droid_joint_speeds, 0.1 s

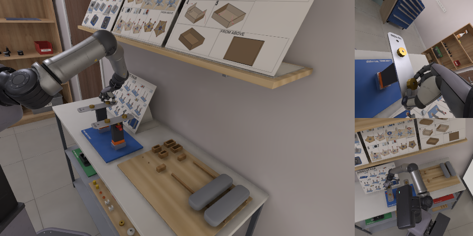R joints 127 35 14 88 7 -42 -102, 513 -187 171, 1 -1 -100, 22 97 0, 19, tips 14 17 91, 14 61 92, 5 36 62, -8 34 55. Torso joints 819. Base. Camera -466 -669 655, 88 9 -47, 13 -99 5

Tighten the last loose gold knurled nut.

[0.01, 0.00, 0.01, 0.03, -0.06, 0.01, -0.02, 0.77, 0.000, 0.000, 0.000, 0.000, 0.000, 0.000, 0.000, 0.000, 0.000, 0.000, 0.000, 0.000, 0.000, 0.000, 0.000, 0.00]
